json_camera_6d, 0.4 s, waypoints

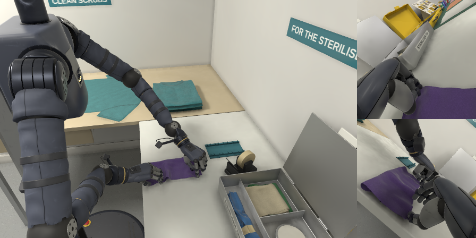R -102 247 955, 43 63 65, 81 -58 3, 29, tips 15 25 124, 21 69 125, 4 70 126, -12 70 122, -28 72 109. L 81 233 992, 28 93 25, -60 -4 80, 0, tips 21 -44 80, 17 -47 124, 6 -44 74, -10 -40 66, -22 -39 60. Base. Camera 1611, -1 -83 -56
{"right": {"position": [-0.102, 0.247, 0.955], "rotation": [-0.398, -0.510, 0.762, 0.812, -0.582, 0.034], "gripper": 0.029, "thumb": [0.015, 0.025, 0.124], "index": [0.021, 0.069, 0.125], "middle": [0.004, 0.070, 0.126], "ring": [-0.012, 0.070, 0.122], "little": [-0.028, 0.072, 0.109]}, "left": {"position": [0.081, 0.233, 0.992], "rotation": [-0.749, 0.373, -0.547, -0.602, -0.037, 0.798], "gripper": 0.000, "thumb": [0.021, -0.044, 0.080], "index": [0.017, -0.047, 0.124], "middle": [0.006, -0.044, 0.074], "ring": [-0.010, -0.040, 0.066], "little": [-0.022, -0.039, 0.060]}, "base": [0.000, 0.000, 0.000]}

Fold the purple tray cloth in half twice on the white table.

{"right": {"position": [-0.102, 0.249, 0.956], "rotation": [-0.398, -0.510, 0.762, 0.813, -0.582, 0.035], "gripper": 0.031, "thumb": [0.015, 0.024, 0.124], "index": [0.021, 0.069, 0.125], "middle": [0.004, 0.070, 0.126], "ring": [-0.012, 0.070, 0.122], "little": [-0.028, 0.071, 0.109]}, "left": {"position": [0.085, 0.234, 0.993], "rotation": [-0.748, 0.373, -0.548, -0.602, -0.037, 0.797], "gripper": 0.000, "thumb": [0.021, -0.044, 0.080], "index": [0.017, -0.048, 0.125], "middle": [0.006, -0.044, 0.074], "ring": [-0.010, -0.040, 0.066], "little": [-0.022, -0.039, 0.060]}, "base": [0.000, 0.000, 0.000]}
